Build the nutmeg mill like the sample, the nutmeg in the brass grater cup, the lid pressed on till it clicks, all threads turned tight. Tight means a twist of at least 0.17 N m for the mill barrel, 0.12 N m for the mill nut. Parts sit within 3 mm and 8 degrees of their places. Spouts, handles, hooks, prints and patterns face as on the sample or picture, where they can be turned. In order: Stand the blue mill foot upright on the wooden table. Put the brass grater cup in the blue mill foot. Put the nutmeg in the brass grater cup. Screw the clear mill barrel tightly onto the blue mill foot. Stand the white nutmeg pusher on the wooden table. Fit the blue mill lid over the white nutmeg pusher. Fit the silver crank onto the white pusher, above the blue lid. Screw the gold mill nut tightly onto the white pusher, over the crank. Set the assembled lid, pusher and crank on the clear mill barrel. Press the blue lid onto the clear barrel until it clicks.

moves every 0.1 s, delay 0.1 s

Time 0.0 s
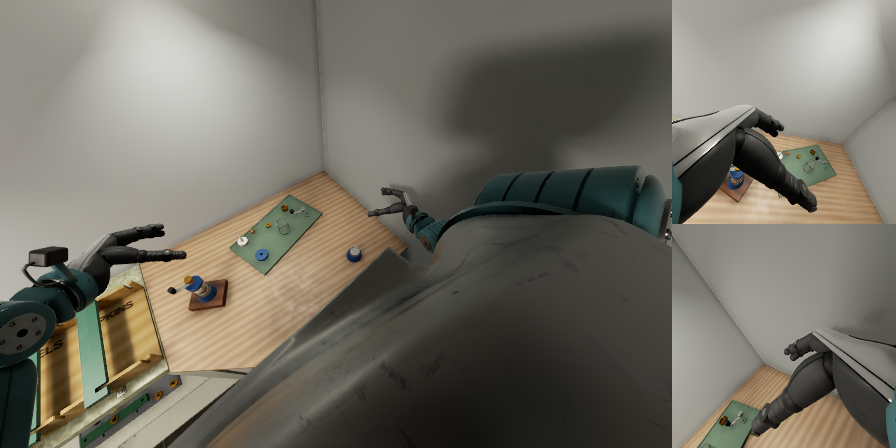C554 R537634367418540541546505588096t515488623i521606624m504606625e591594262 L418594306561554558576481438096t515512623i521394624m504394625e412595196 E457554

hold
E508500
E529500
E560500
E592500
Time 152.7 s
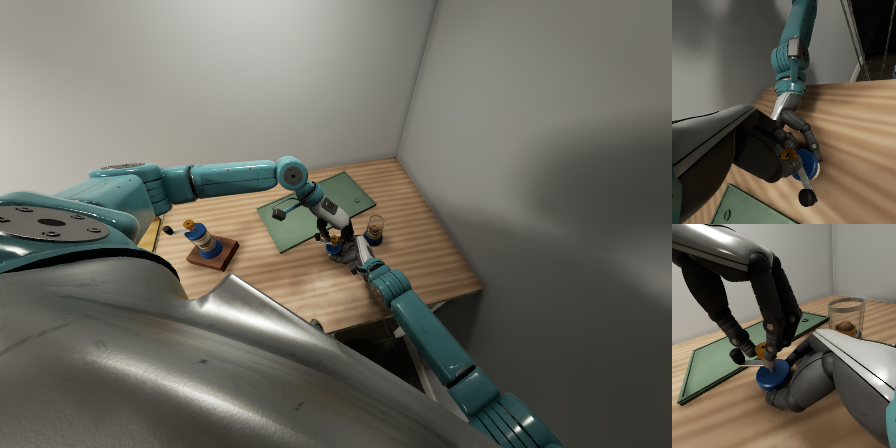C554 R503645331423558528535500594021t514521624i514569625m506545563e564603231 L501630331498600495411501545014t517469624i524441625m506438625e418570318 E530554

L501501501499557500500
L501501501500557500500t498486496
L501500501500557500500
L501501500500556500500
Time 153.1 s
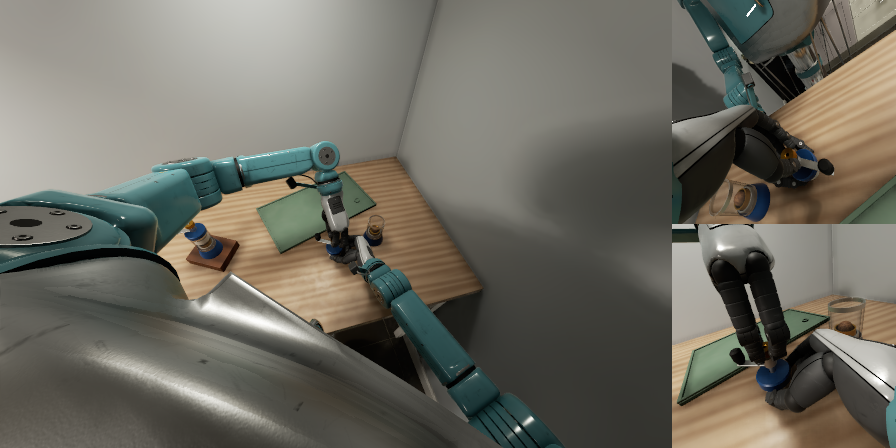C554 R503645331423558528535500594021t514521624i514569625m506545563e564603231 L501630331496600497474502597014t516469624i524441625m506438625e440572325 E530554

L502501500500556501500e547489510
L502500500500544501500t500493498i499503499m500504498e535485509
L501500501500522501500t501500500i500499500m500501500
Lt500501500m500499500
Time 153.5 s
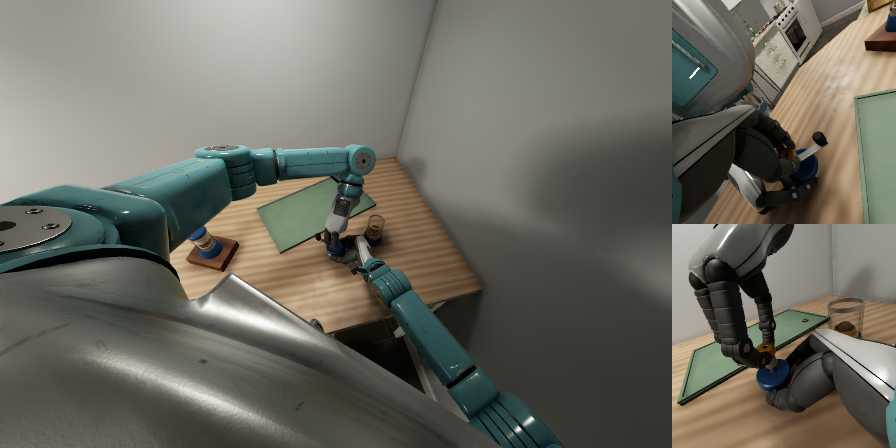C554 R503645331423558528535500594021t514521624i514569625m506545563e564603231 L501630332494600500532502595016t516469624i524440625m506437625e453568328 E530554

Lt500502500i500499500m500499500
L501501499500501500500t500502500i500498500m500498500
Rt502524494 Lt500503500i500498500m500498500
L500500500t500503500i500496500m500496500
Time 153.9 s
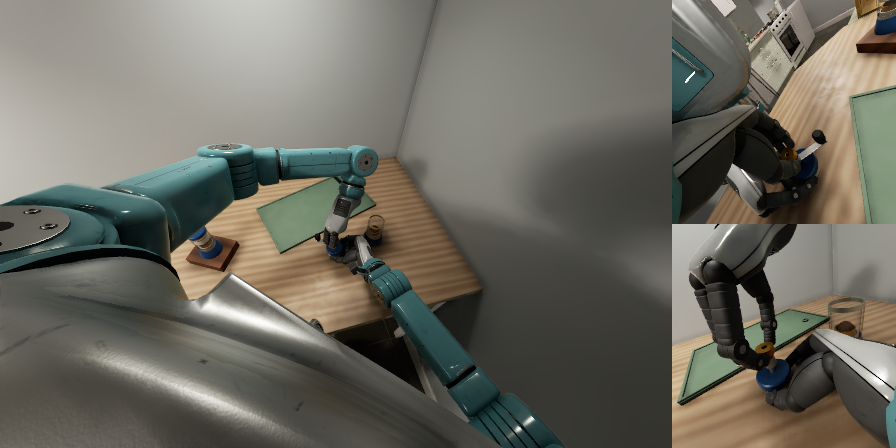C554 R503645331423558528534500594021t514521624i514569625m506545563e564603231 L502630331494600500534502594021t516472624i524437625m506435625e453568328 E530554

Lm500498500
L500500500
Li500498500
Lt499501500i500498500
L500500500m500499500
L500500500500489500500
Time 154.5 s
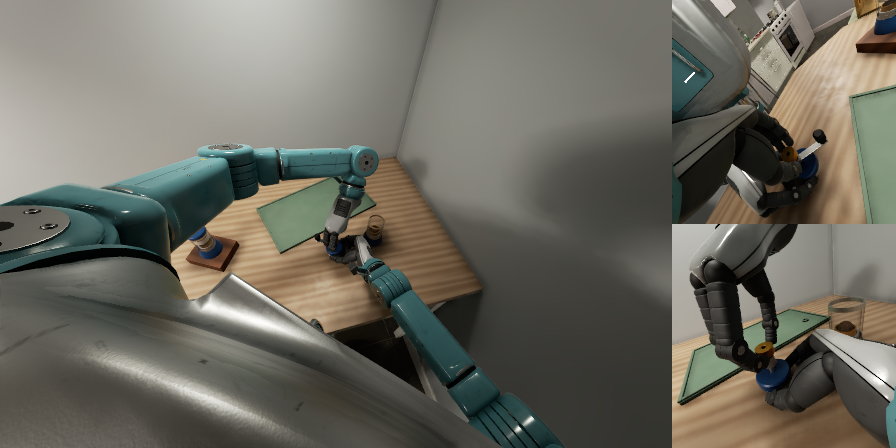C554 R503645331423558528534500594021t514521624i514569625m506545563e564603231 L502630331494600500534502594026t516474624i524433625m506433625e454568328 E530554

L500500500501469499500i500499500
L499500501501454499500
L498499501500450499500e457502494
L499499501500449499500
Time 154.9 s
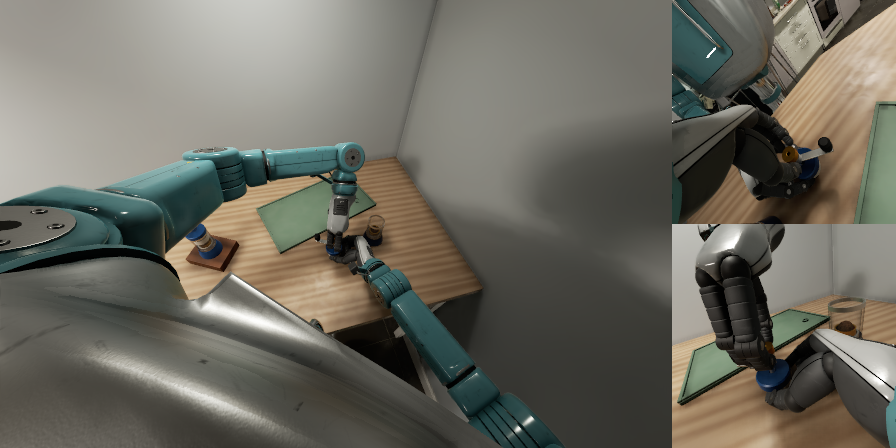C554 R503645331423558528534500594021t514521624i514569625m506545563e564603231 L502630331495600498485501599028t515474624i524432625m506432625e440569326 E530554

L500500500500449499500
L499500500500450499500
L499499500501450499500e455491486
L500499500501451499500
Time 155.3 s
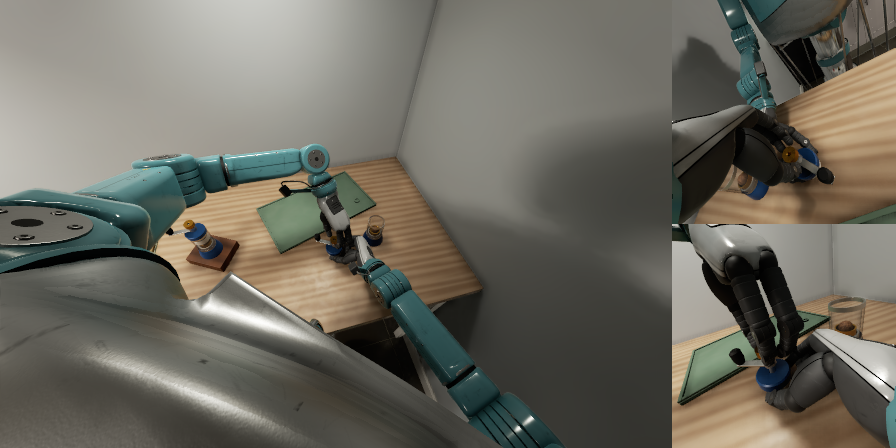C554 R503645331423558528534500594021t514521624i514569625m506545563e564603231 L501630331498600497422500562028t515474624i524432625m506432625e421568321 E530554

L500500500501452499500
L500500499501454500500e474499483
L500500498501456500500e482515478
L501499498500456499500e489531471
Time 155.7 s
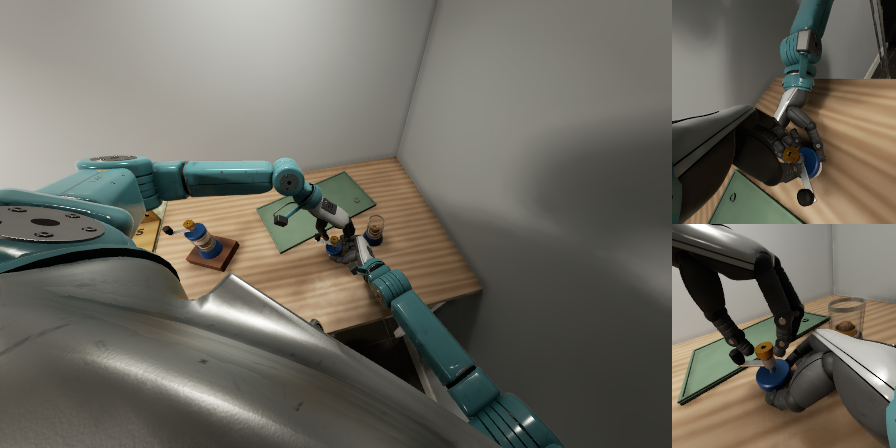C554 R503645331423558528534500594021t514521624i514569625m506545563e564603231 L501630331500600498400500497028t515474624i524432625m506432625e409568313 E530554

L501500499501453500500e498538469
L500500501501450501500
L500499502501449501500
L500500502501449501500
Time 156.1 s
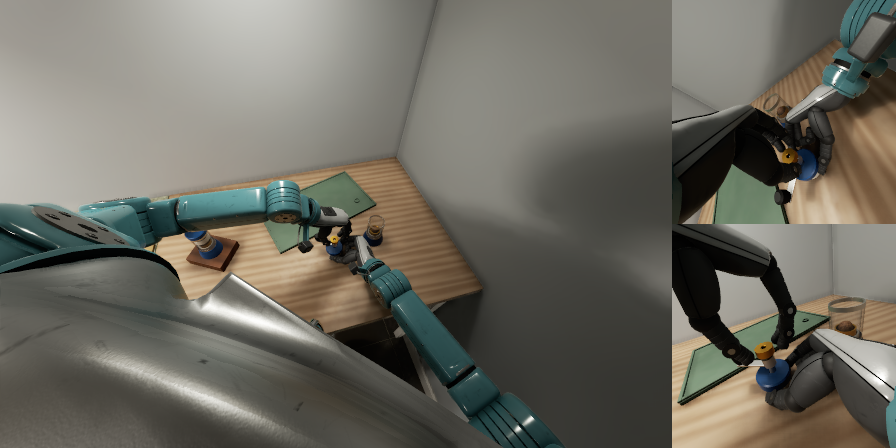C554 R503645331423558528534500594021t514521624i514569625m506545563e564603231 L502629331501600499426500433028t515474624i524432625m506432625e412584302 E530554

L500500501501448501500
L501500500500449501500t500498500i500502500m500502500
L501501499500451502500t500496500i500504500m500504500
L501501499500455502500t500496500m500504500
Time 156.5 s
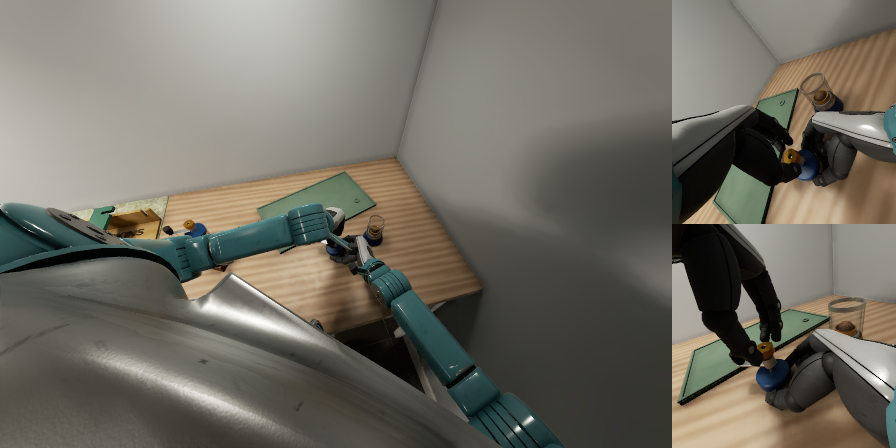C554 R503645331423558528534500594021t514521624i514569625m506545563e564603231 L502629331502600500492500400026t515474624i524433625m506432625e432600292 E530554

L501500499500472501500t500496500i500504500m500504500
L501500499t500501500i500504500m500504500
Li500504500m500504500
L501501500500503501500i500504500m500504500
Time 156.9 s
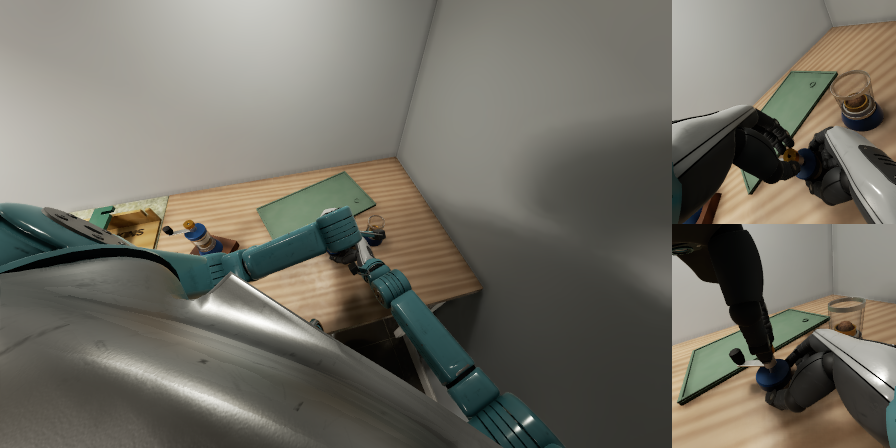C554 R503645331423558528535500594021t514521624i514569625m506545563e564603231 L502629331501600500525500403019t515472624i524438625m506437625e440603290 E530554

L501501500500519501500i500505500m500499500
L500501500499536501500i500505500e461484514
L499501499499543500500t500499500i500501500m501500500
L500500499500545499500t501493499i499502499m500504499
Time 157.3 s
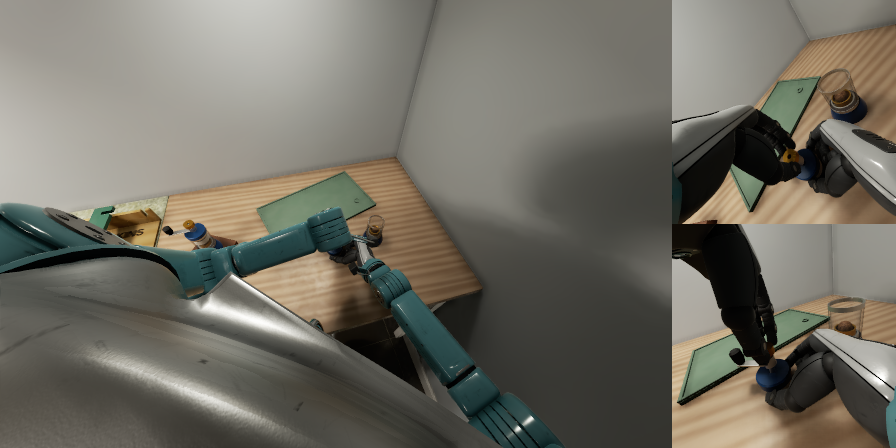C554 R503645331423558528534500594021t514521624i514569625m506545563e564603231 L502629331499600500491500400019t515473624i525441626m506437625e427598294 E530554

L500500499500545500500t501487497i498504498m500507498
L500500500499545500500t501484496i498507497m499508497
L500500500499545500500i498508497
L500500500499545499500t501485496i499509497m499508497
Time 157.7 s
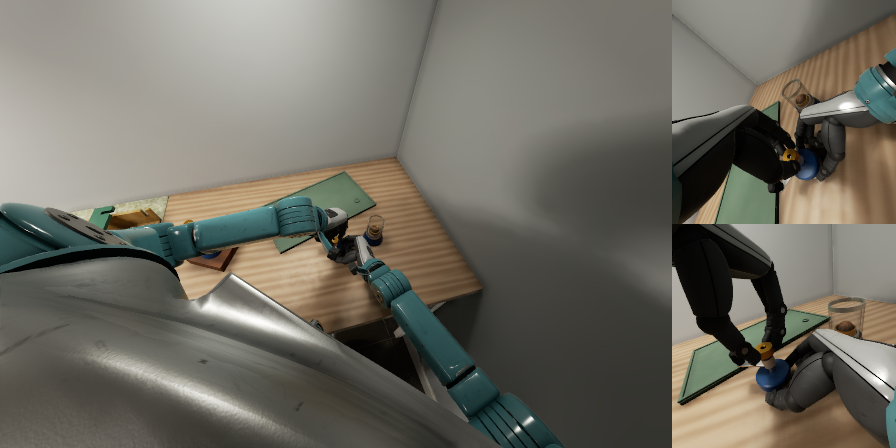C554 R503645331423558528534500594021t514521624i514569625m506545563e564603231 L502630331499600500431499428015t515471624i524441625m506440625e412583302 E530554

L500500500499545499500
L499500501500541499500
L500500502500526499500i498508498
hold
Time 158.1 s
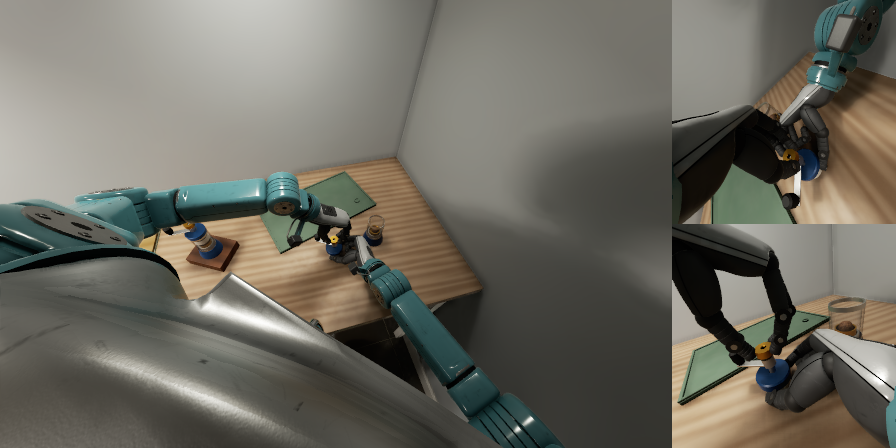C554 R503645331423558528535500594021t514521624i514569625m506545563e564603231 L502630331500600500402500481015t515471624i524442625m506440625e409573310 E530554

Lt500487497i498506498m500506498
Lt500490497i499505498m501504498
L500500500500503500500e501495504
L499501500500519501500m500505498e505490511
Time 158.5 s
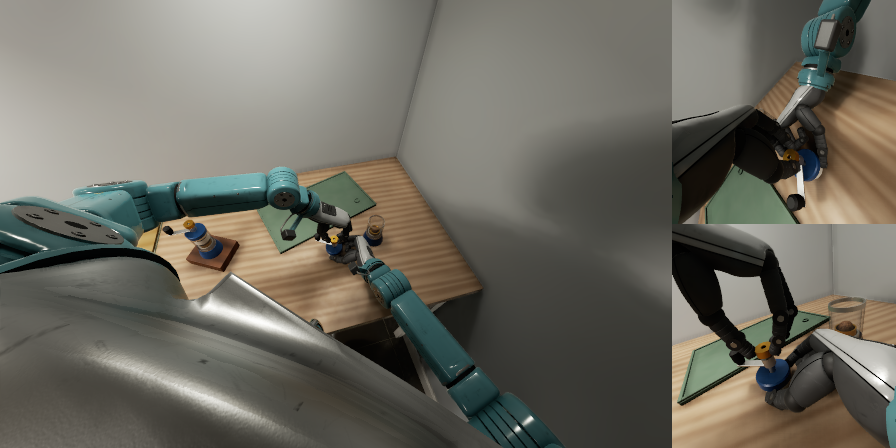C554 R503645331423558528535500594021t514521624i514569625m506545563e564603231 L502630331500600500401500485015t515471624i524441625m506440625e409572311 E530554

L499501501500536501500
L500501502500547500500t500489497i499506498
L501501501500553500500t500487497i499507498m500506498
L501501500499555500500t500486496i498508497m500507497
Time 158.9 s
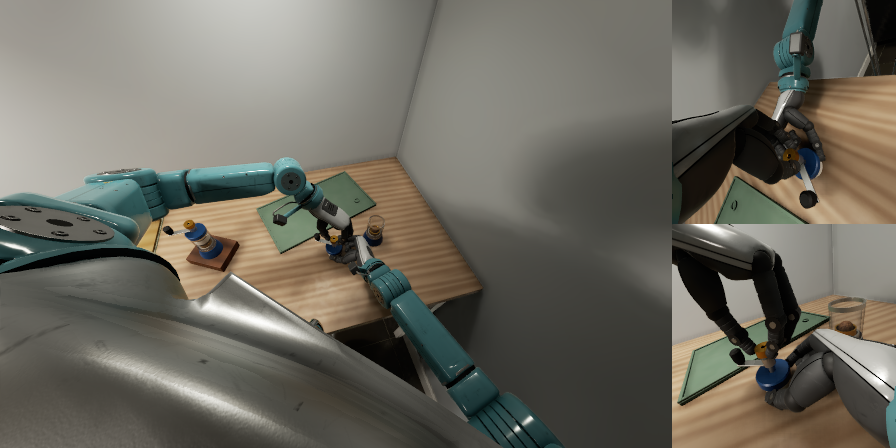C554 R503645331423558528535500594021t515521624i514569625m506545563e564603231 L502630331500600500408499539015t515471624i524441625m506440625e418571317 E530554

L500501501499556500500t500485496
L500501500500556500500
L501501500500556500500e550496517
L501501501500556501500
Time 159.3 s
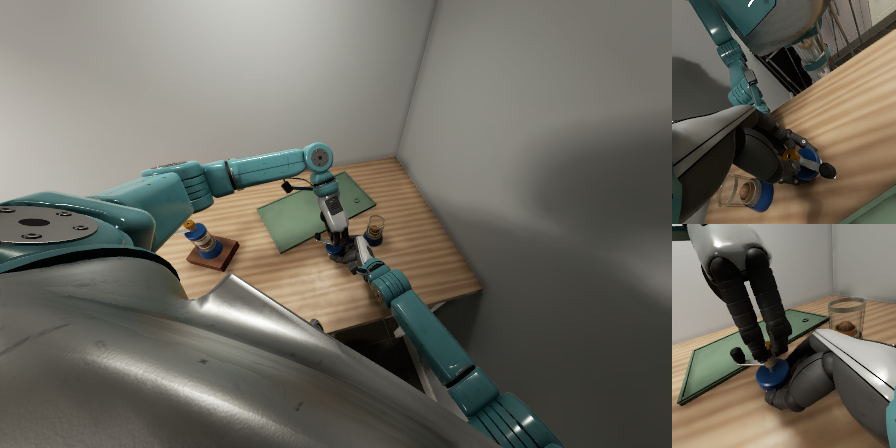C554 R503645331423558528535500594021t515521624i514569625m506545563e564603231 L502630331501600500466500594015t515470624i524441625m507440625e438572325 E530554

L501501501501556501500t500486496
L501501500501542501500t500494499i499504499m500504499e532491507
L501500500500519501500t500501500i500501500m500501500
Lt500501500i500499500m500499500
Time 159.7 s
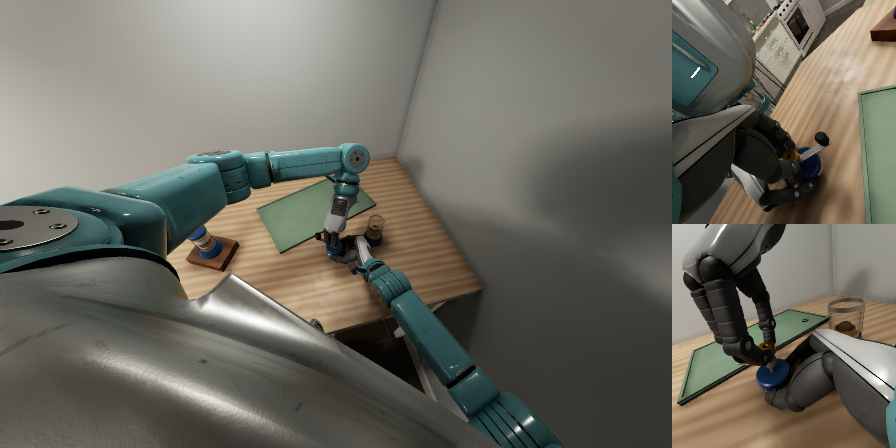C554 R503645331423558528535500594021t515521624i514569625m506545563e564603231 L502629331500600500532500595016t515471624i524441625m507439625e450569328 E530554

Lt500501500i500498500m500498500
L500501500501500500500t500502500i500498500m500498500
Lt500503500i500497500m500497500
Lt500504500i500493499m500494499
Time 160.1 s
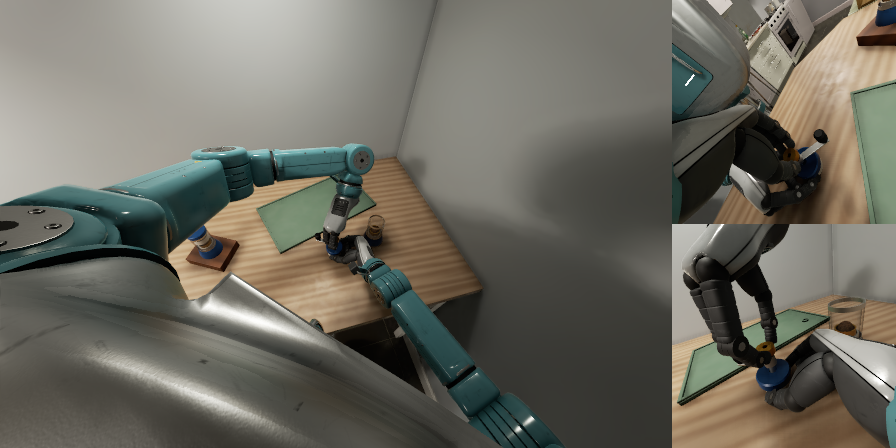C554 R503645331423558528534500594021t515521624i514569625m506545563e564603231 L502629331500600500533500594020t515473624i524438626m507437626e450569328 E530554

Lt500501500i499492499m500493499
Lm500496500
Li500498500
L500500500i500501501
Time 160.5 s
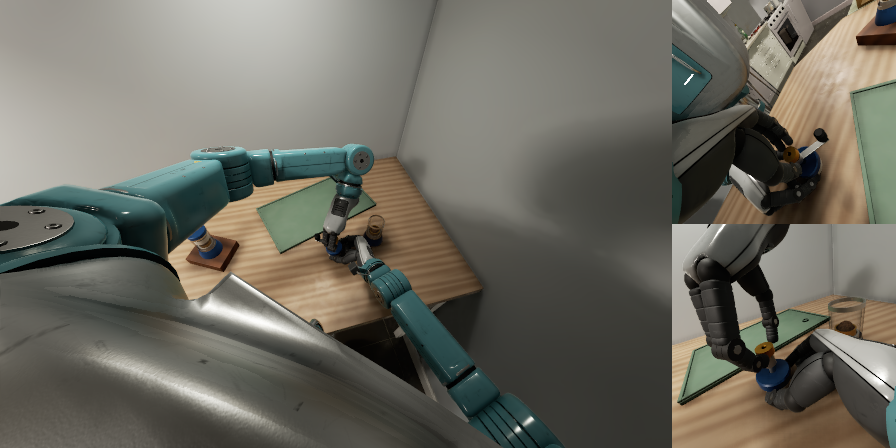C554 R503645331423558528534500594021t514521624i514569625m506545563e564603231 L502629331500600500533500594029t515475624i524430625m507431625e450569328 E530554

Lm500501500
L500500500500487500500
L500500500500467500500i500501500
L499500501500454500500
L499500501500450500500
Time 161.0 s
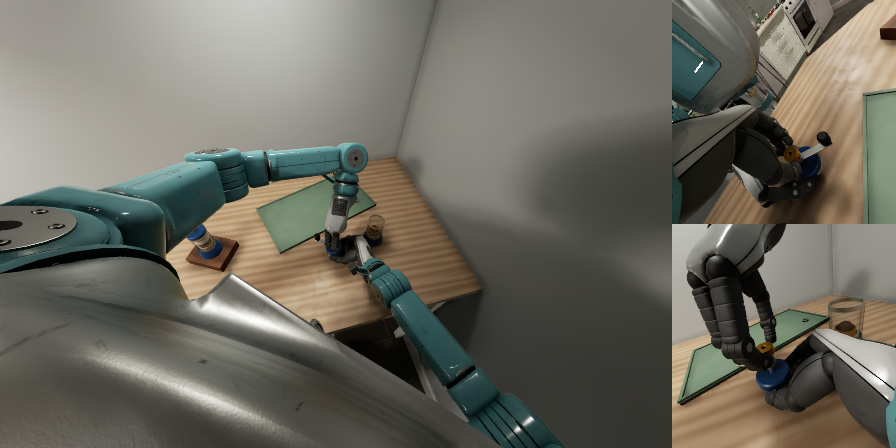C554 R503645331423558528534500594021t514521624i514569625m506545563e564603231 L502629331500600500502500600028t515474624i524431626m507431625e442570326 E530554

L499499500500450500500
L500499500500450499500e455497488
L500500500500450499500
L499500500500450499500
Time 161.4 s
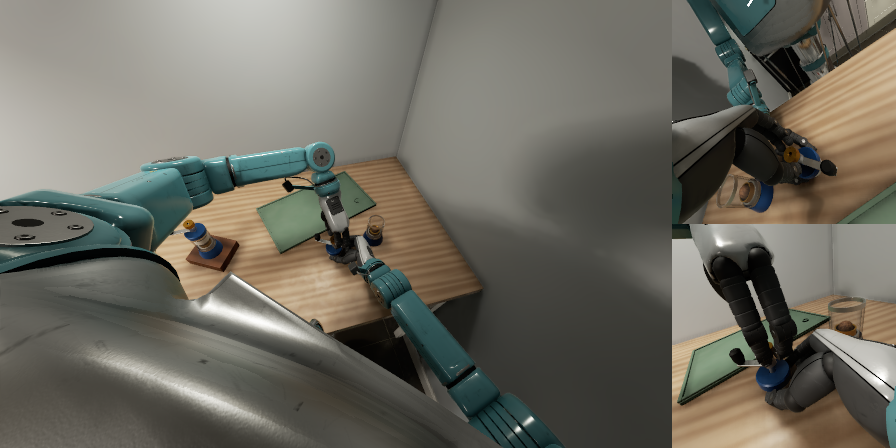C554 R503645331423558528534500594021t514521624i514569625m506545563e564603231 L502629331499600501433499574028t515474624i524432626m507431625e423570321 E530554

L499500500500450500500
L500500499500451500500
L501500498500453499500e477508479
L501499499500453499500e485525471
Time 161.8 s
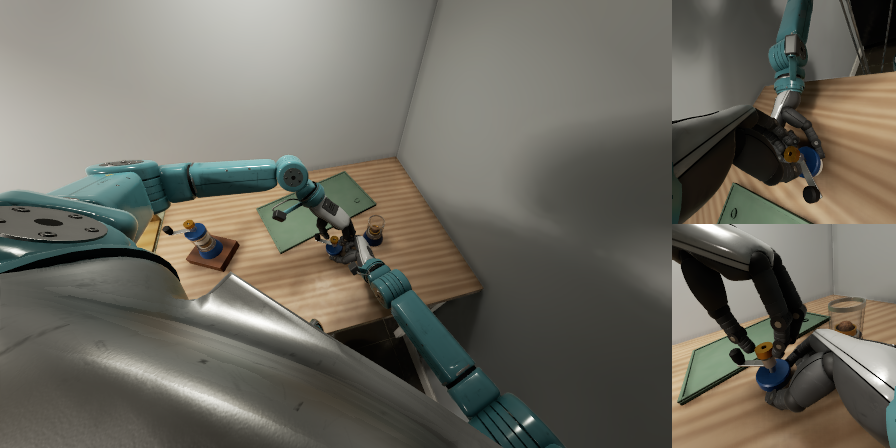C554 R503645331423558528534500594021t514521624i514569625m506545563e564603231 L502629331499600501401499510028t515474624i524432626m507431625e410569314 E530554

L500500500500451499500
L499500501500450500500
L500500501500449500500
L500500501500448500500
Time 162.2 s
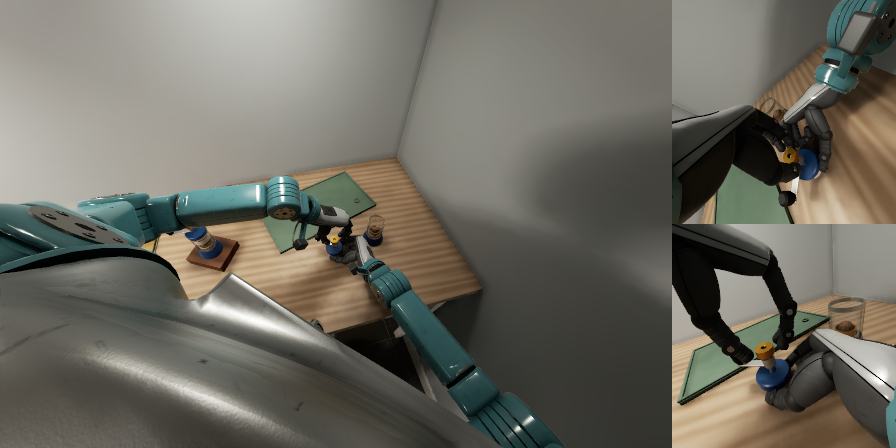C554 R503645331423558528534500594021t514521624i514569625m506545563e564603231 L502629331500600500418499442028t515474624i524432626m507431625e411582303 E530554

L500501500501448500500
L500501500500449501500
L500501500500450501500t500495500i500506500m500505500
L500501499500451501500
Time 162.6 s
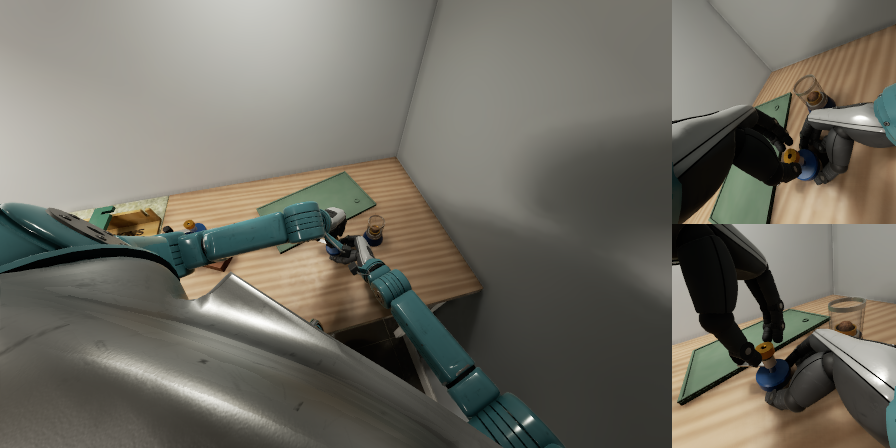C554 R503645331423558528534500594021t514521624i514569625m506545563e564603231 L502629332501600500481500402028t515474624i524432626m507432625e428599293 E530554

L501501498500461502500t500501500i500506500m500505500
L501501499499480502500t501502500i500506500m500505500
Li500506500m500505500
Li500506500m499500500
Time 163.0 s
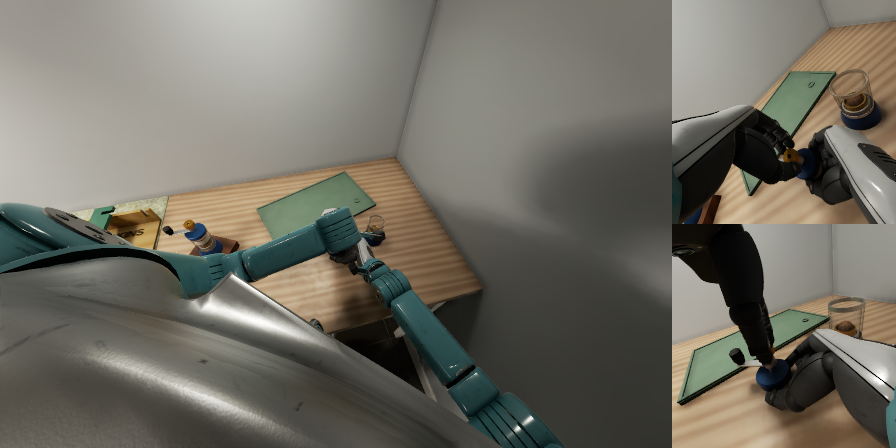C554 R503645331423558528534500594021t514521624i514569625m506545563e563603231 L502629331500600500526500403020t515474624i524439626m507438625e440604289 E530554

L500501499500509500500t500497499i500502499m500501499
L501501499500528500500t500490498i499504498m500503498
L500501499500543500500t501487497i499505497m500505498e453480516
L499501500500548500500t501488497i499507497m500506498
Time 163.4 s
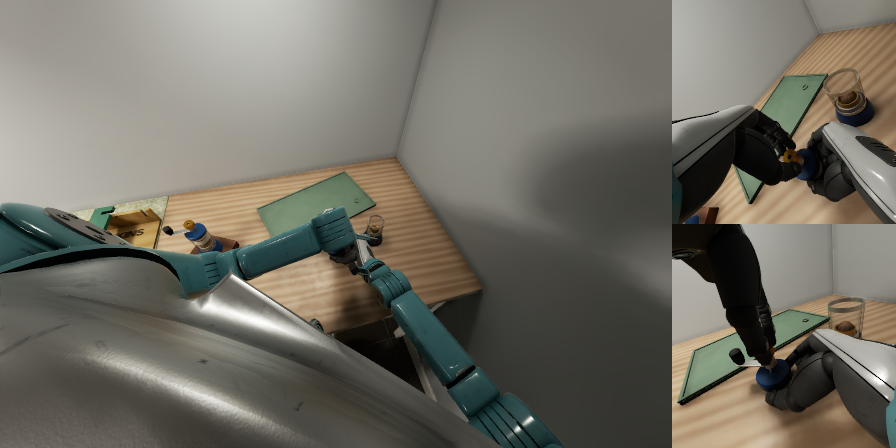C554 R503645331423558528534500594021t514521624i514569625m506545563e564603231 L502630331500600500499500400017t515472624i524441626m507439625e429599293 E530554

L500500500500548500500t501487497
L500500499499548500500t501486496i498508497m499507497
L500500499499548500500
L499500500499548500500
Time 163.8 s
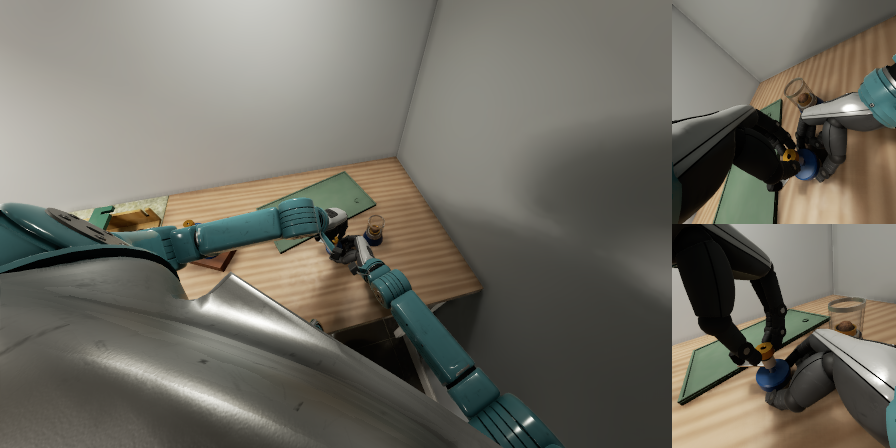C554 R503645331423558528534500594021t514521624i515569625m506545563e564603231 L502630331499600500433499425015t515471624i524442625m506440625e412585302 E530554

L499501501499548499500
L499501501499547499500
L499500502500546500500
L500501502500547500500
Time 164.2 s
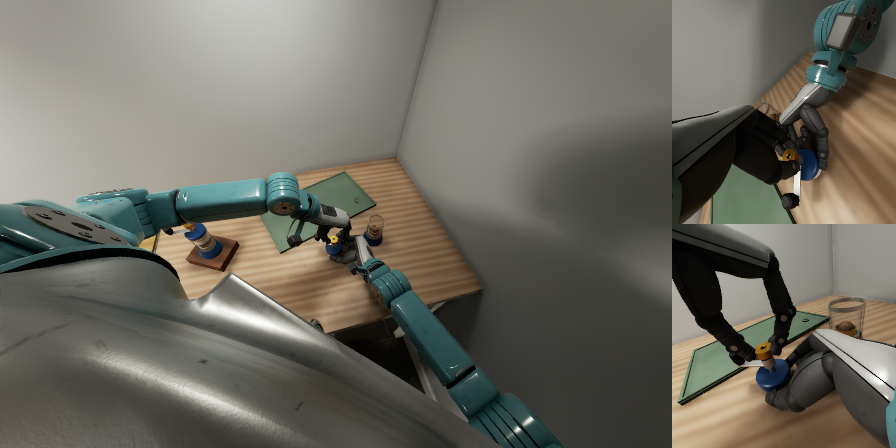C554 R503645331423558528535500594021t514521624i514569625m506545563e564603231 L502630331499600500401499486015t515471624i524441625m506440624e410572311 E530554

L500501502499548500500
L500501501499548500500
L500500501500541499500
L501500501500523499500
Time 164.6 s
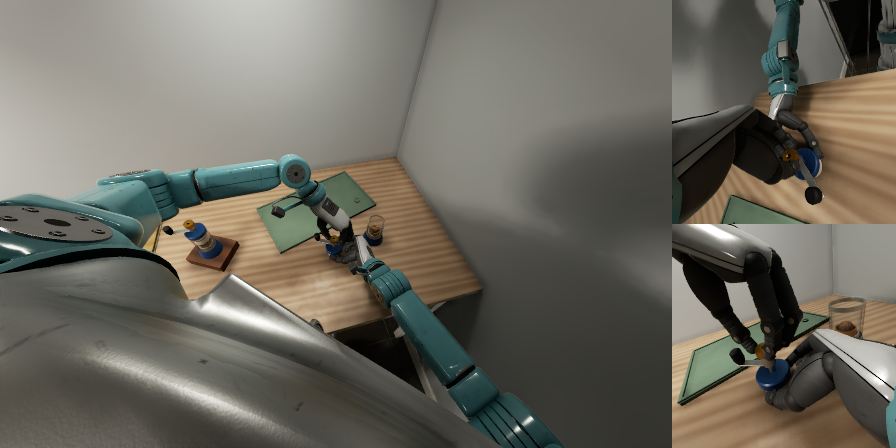C554 R503645331423558528535500594021t515521624i514569625m506545563e564603231 L502630331500600500415500552015t515471624i524441625m506440624e420573318 E530554

L501500501500508500500
L500500501
hold
L500501501500508500500
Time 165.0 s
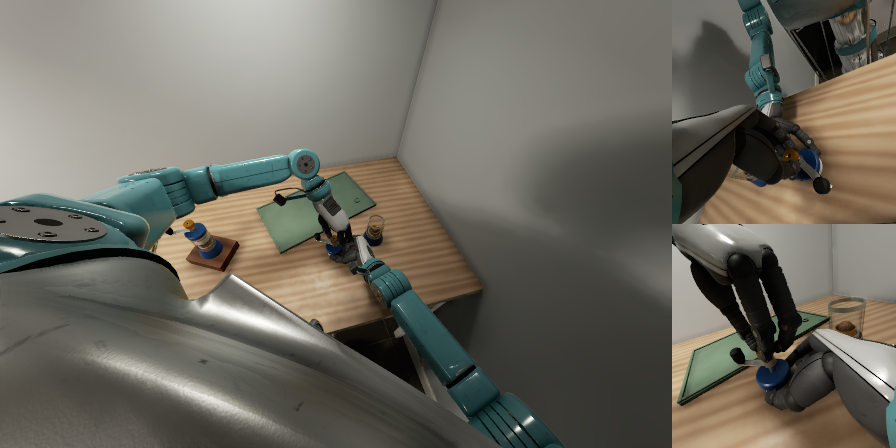C554 R503645331423558528535500594021t515521624i514569625m506545563e564603231 L502630331500600500422500563015t515471624i524441625m506440624e422573318 E530554

L500501501500529501500
L501501501500547501500
L502501501500555500500
L501501501500556500500
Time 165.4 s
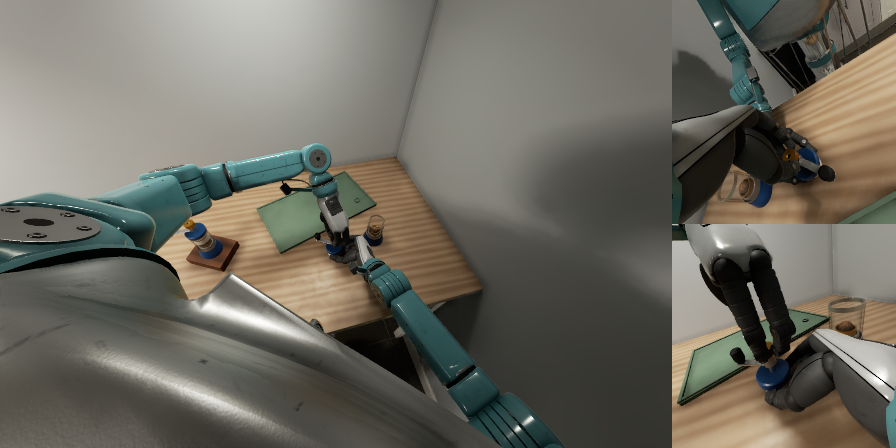C554 R503645331423558528535500594021t515521624i514569625m506545563e564603231 L502630331500600500461500592015t515470624i524441625m506440624e436574323 E530554

L501501501500556500500e546492511
L501501501500547501500t500492498i499505499m500504499e537486511
L501500501500526501500t500499500i500501500m500501500
Lt500501500i500499500m500499500e507492504
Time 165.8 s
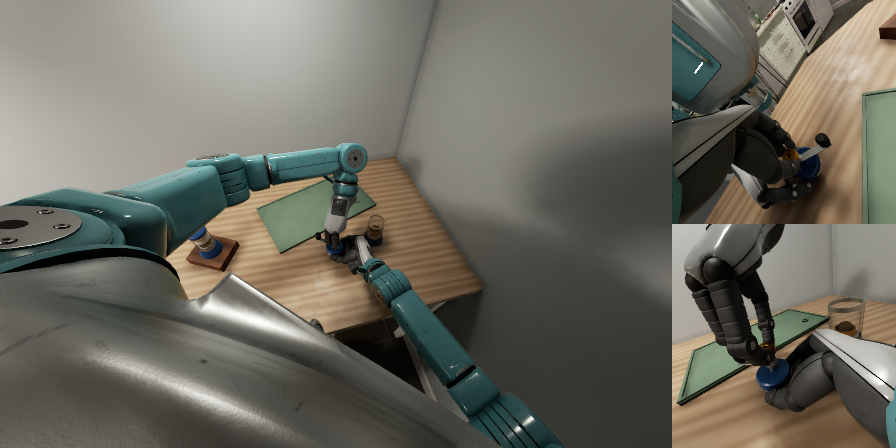C554 R503645331423558528535500594021t515521624i514569625m506545563e564603231 L502629331500600500531500595015t515470624i524440625m506439625e450570327 E530554

Lt500502500i500499499m500499499
Lt500502500i500498500m500498500
Rt500524493i504477493 L501501500t500503500i500498500m500498500
Li499497500m500497500
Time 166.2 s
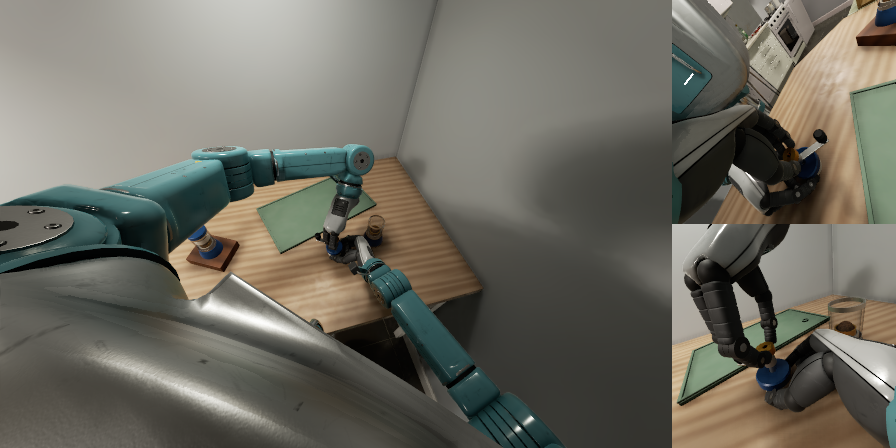C554 R503645331423558528535500594021t515521624i514569625m506545563e564603231 L502630331500600500533500594020t516473624i524438625m506437625e451569328 E530554

Lt500501500
hold
hold
hold
Li500500499
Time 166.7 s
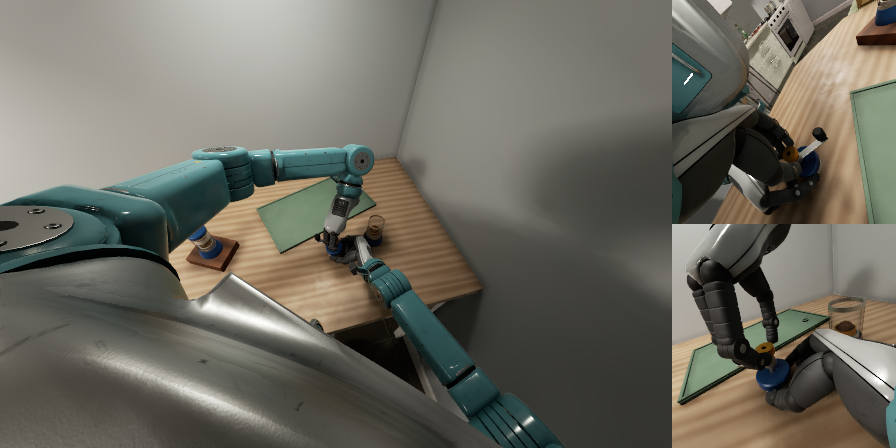C554 R503645331423558528534500594021t514521624i515569625m506545563e564603231 L502630332500600500533500594024t516474624i523435625m506434625e451569328 E530554

L500500500500493500500e495497502
L500500500500474500500
L500499500500457500500i500501500
L499500500500450500500
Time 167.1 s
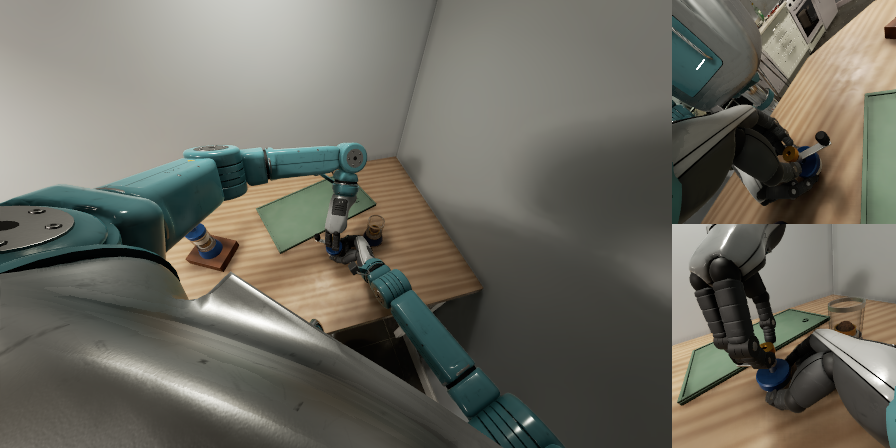C554 R503645331423558528534500594021t514521624i515569625m506545563e564603231 L502629331500600500499500600025t516474624i523435625m506434625e444569327 E530554

L499500500500449500500
L499500500500450500500
L499500501500450499500
L499500501500450499500
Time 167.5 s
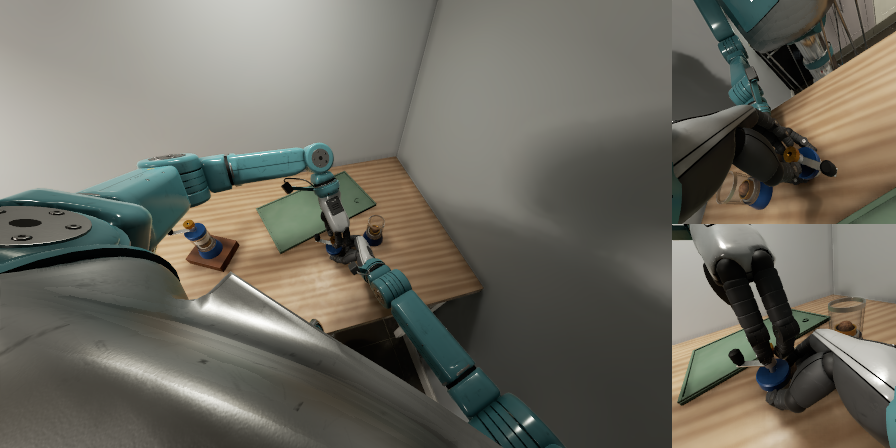C554 R503645331423558528534500594021t514521624i515569625m506545563e564603231 L502630331499600500430499572024t516474624i523435625m506434625e425569322 E530554

L499500500500450500500
L500499499500451500500
L501499499500452499500e475503481
L501500499500453499500e483521473
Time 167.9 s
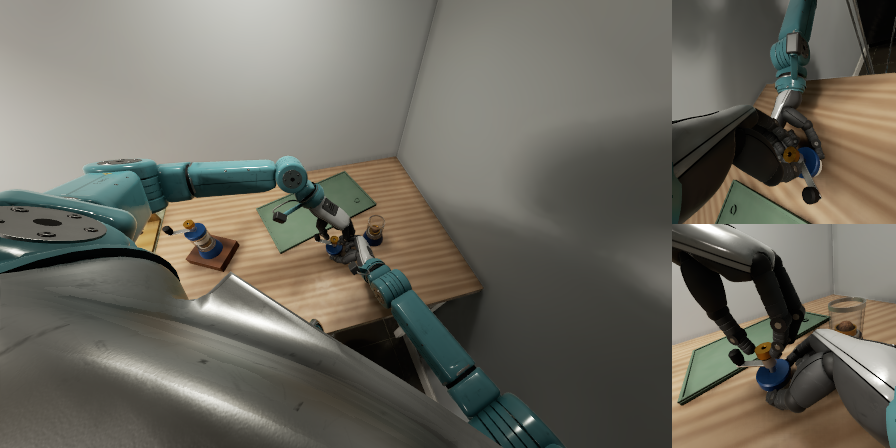C554 R503645331423558528534500594021t514522624i515570625m506545563e564603231 L502630331499600500400499507024t516474624i523435625m506434625e411568315 E530554

L500500500500452499500i500497500m500499500e491532469
Rt502524494 L500500501500450500500m500498500
L500500501500449500500i500497501
L500500501501448500500t500501501m501498501
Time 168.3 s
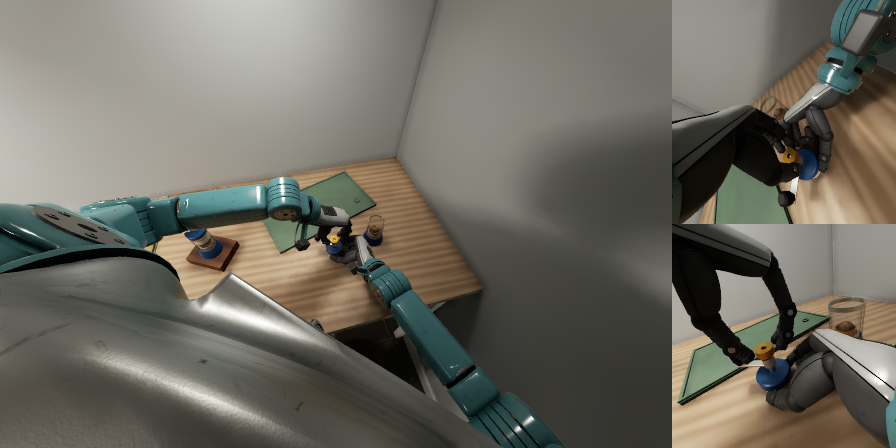C554 R503645331423558528534500594021t514522624i515570625m506545563e564603231 L502629331500600499421500439026t516474624i524433625m506433625e410582303 E530554

L500501501501448501500
L500501501500449501500
L500501500500450501500t500496500i500504500m500503500
L500501499500451501500t500493500i500506500m500506500
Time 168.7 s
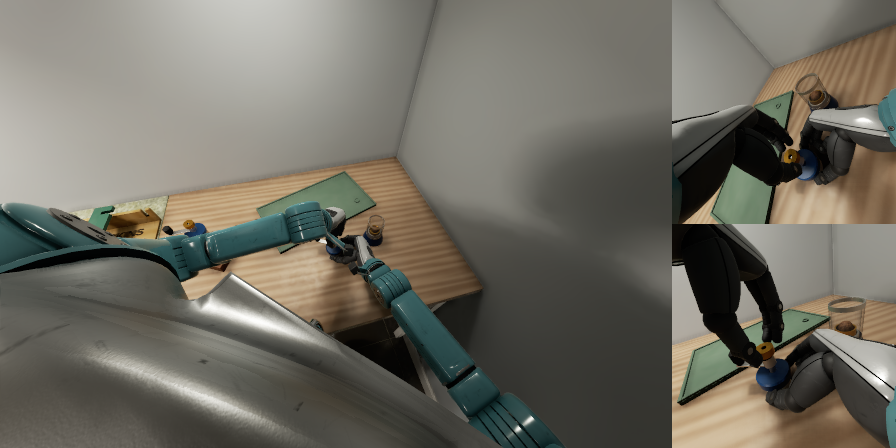C554 R503645331423558528534500594021t514521624i515569625m506545563e564603231 L502629332501600500484500401027t515475625i524433626m507432626e427598293 E530554

L501501498500456501500i500506500
L501501498500474501500t500499500i500506500m500506500
L501501499500491502500i500506500m500506500
Lt501501499i500501499m500506499
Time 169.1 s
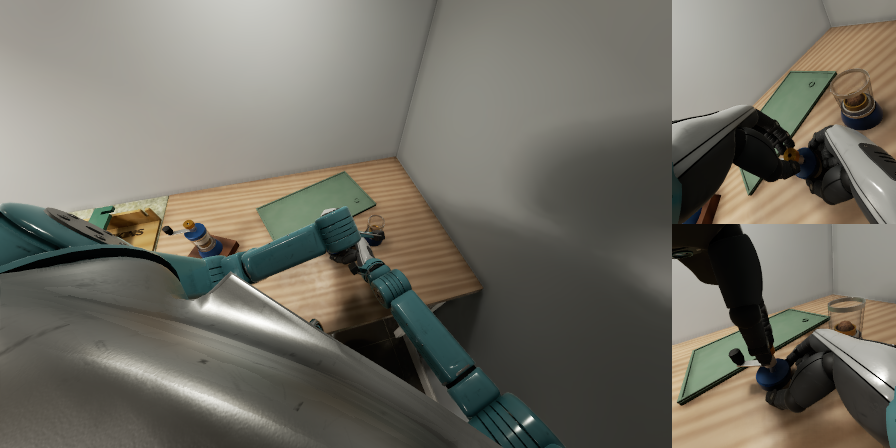C554 R503645331423558528534500594021t514522624i515570625m506545563e564603231 L502629331500600501526501403019t514472625i524439626m507439626e440604288 E530554

Rt503524494 L501501500499505501500t501495499i500503499m500501499
L501502500499523500500t502488497i499504498m500502498e474490509
L500501500500541500500t502482496i499507498m499504498
L499501499500549500500t502485496
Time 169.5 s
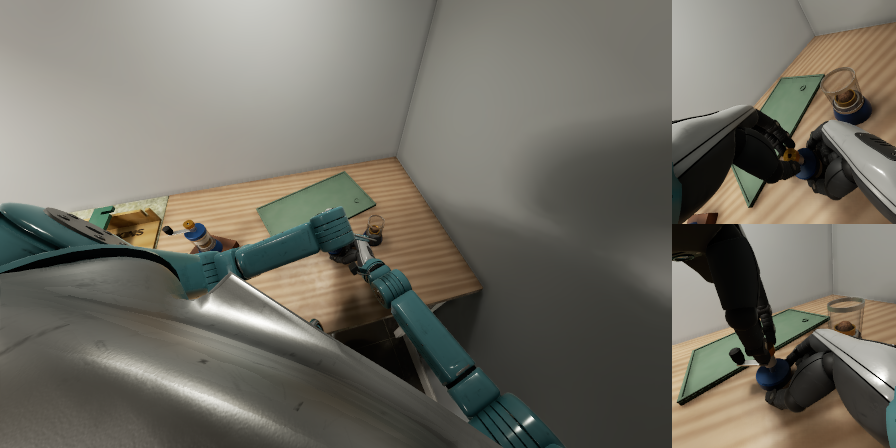C554 R503645331423558528535500594021t515522624i515570625m506545563e564603231 L502630331499600500494500400016t515471624i524439626m507440625e430600292 E530554

L500501499499550500500t501485496i499508498m499506498
L501500500499550500500t501484495i498509497m500507497
L501500500499550499500i498510497
L500501500499550499500
